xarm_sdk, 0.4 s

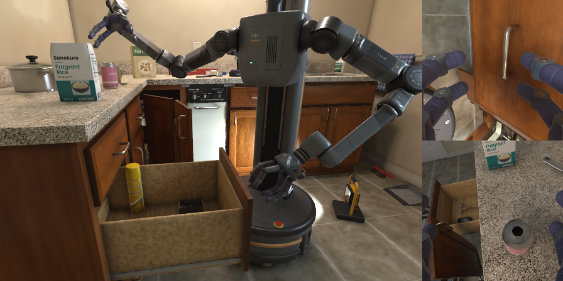R 504 -548 707, 59 57 -57, 62 -77 -14, 151, tips 22 -87 176, 22 87 176, -22 87 176, -22 -87 176. L 410 148 144, 54 -54 -64, 46 -45 77, 66, tips 22 43 176, 22 -43 176, -22 -42 175, -22 42 176. Camera 1150 447 610, -77 -55 -33, -58 81 0
right.set_servo_cartesian([504.3, -548.1, 706.7, -165.8, -53.9, 27.0])
right.set_gripper_position(850)
right.move_thumb(22.1, -87.4, 176.0)
right.move_index(22.1, 87.2, 176.1)
right.move_middle(-22.1, 87.2, 176.1)
right.move_ring(-22.1, -87.2, 176.1)
left.set_servo_cartesian([410.1, 148.2, 143.9, 130.0, 0.1, 45.3])
left.set_gripper_position(371)
left.move_thumb(22.0, 42.6, 176.3)
left.move_index(22.1, -42.5, 176.0)
left.move_middle(-22.1, -42.2, 175.4)
left.move_ring(-22.1, 41.9, 175.6)

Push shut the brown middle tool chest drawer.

right.set_servo_cartesian([504.4, -548.3, 706.6, -165.8, -53.9, 27.0])
left.set_servo_cartesian([427.0, 132.4, 126.5, 130.1, 0.0, 45.2])
left.set_gripper_position(366)
left.move_thumb(22.0, 42.7, 176.3)
left.move_index(22.1, -42.8, 176.0)
left.move_middle(-22.1, -42.9, 175.4)
left.move_ring(-22.1, 42.7, 175.7)
